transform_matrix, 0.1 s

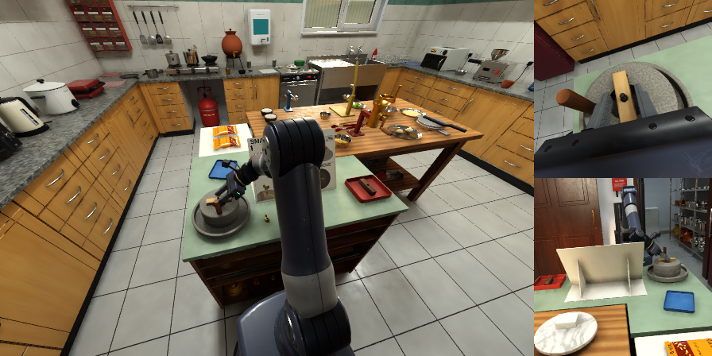R 538 145 115, 10 76 -64, 99 -12 1, 38. Base. Head -20 42. Camera 20 125 656, 70 -25 -67, -34 -94 0
matrix: 0.069 0.992 0.103 0.538 0.635 -0.123 0.762 0.145 0.769 0.013 -0.639 0.115; gripper: 0.038
base: 0.000 0.000 0.000
head: -0.348 0.733

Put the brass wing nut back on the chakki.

matrix: 0.110 0.986 0.124 0.535 0.656 -0.166 0.737 0.137 0.747 0.001 -0.665 0.138
